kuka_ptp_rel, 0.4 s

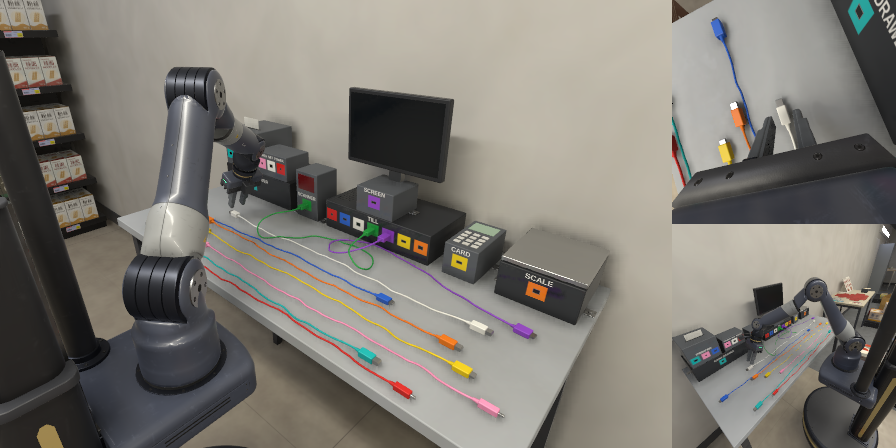R joints -36 43 73 28 48 -65, 487 405 52, 4 46 -89, 100 -9 -1, 28. Torso joints 437. Base. Camera -187 -618 551, 67 60 -44, 67 -74 0

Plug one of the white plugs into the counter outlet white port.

PTP_REL {A1 -0.12, A2 2.74, A3 -0.66, A4 2.00, A5 -0.41, A6 -5.20}
